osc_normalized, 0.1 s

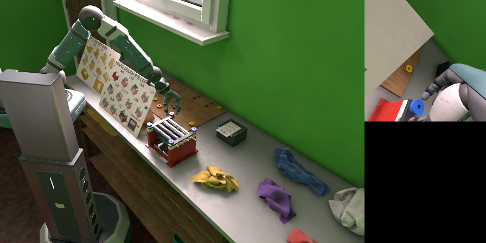R 194 -529 1013, -25 0 -97, 54 -83 -15, 22, tips 16 21 125, 15 73 126, 6 43 74. Base. Camera -1051 -747 1890, 80 11 -59, 15 -99 2

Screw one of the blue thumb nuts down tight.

[-0.005, -0.003, 0.012, 0.000, 0.000, 0.000, 0.53, 0.000, 0.000, 0.000, 0.000, 0.000, 0.000, 0.000, 0.000, 0.000, 0.000, 0.000, 0.000]
